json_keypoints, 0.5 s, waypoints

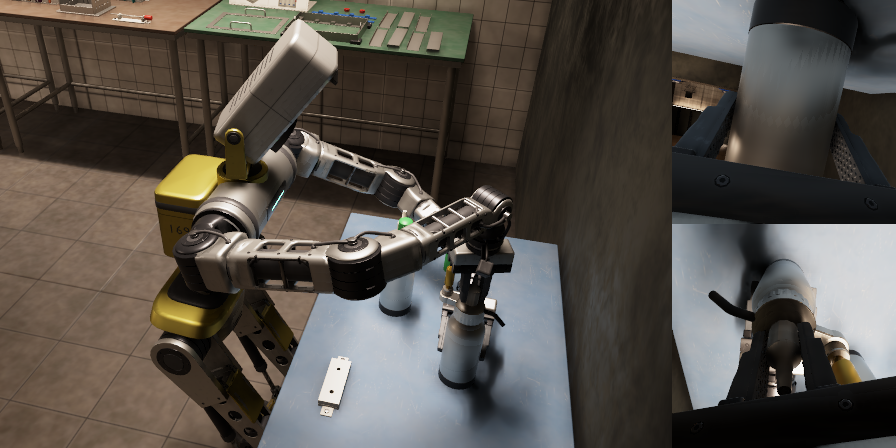R 529 -50 235, 0 0 -100, -95 -30 0, 25. L 529 -48 80, -3 -91 -42, 100 -3 0, 76. Base. Camera 477 -1030 1050, -19 80 -57, 97 25 3
{"right": {"points": [529.3, -50.4, 355.1, 550.5, -43.5, 235.1, 507.5, -57.1, 235.2]}, "left": {"points": [532.6, 60.9, 130.8, 577.1, -49.6, 80.6, 480.8, -46.3, 80.3]}, "base": [0.0, 0.0, 0.000]}

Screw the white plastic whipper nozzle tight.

{"right": {"points": [528.8, -50.5, 355.3, 535.4, -57.6, 235.3, 522.1, -42.7, 235.4]}, "left": {"points": [532.9, 60.9, 131.4, 572.0, -49.2, 80.5, 485.9, -46.0, 80.3]}, "base": [0.1, 0.1, 0.000]}
